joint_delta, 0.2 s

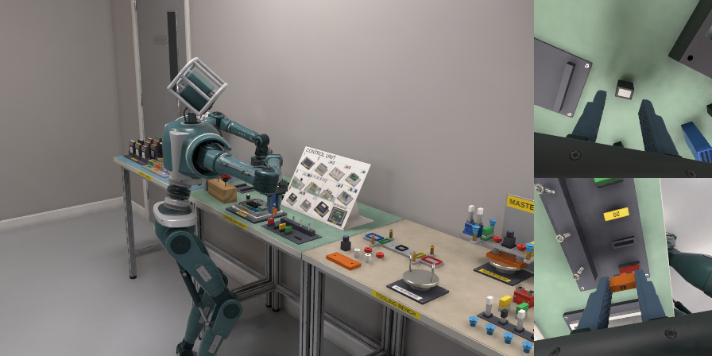R joints 75 65 -83 135 -99 90 -39, 319 -228 82, 0 0 -100, -95 -31 0, 28. L joints 94 56 -106 113 -93 78 -93, 416 239 64, 0 0 -100, 49 -87 0, 39. Torso joints 406. Base. Camera -421 -2356 880, 30 91 -28, 95 -32 0

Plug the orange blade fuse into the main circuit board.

R510370508493507537618491 B500500500
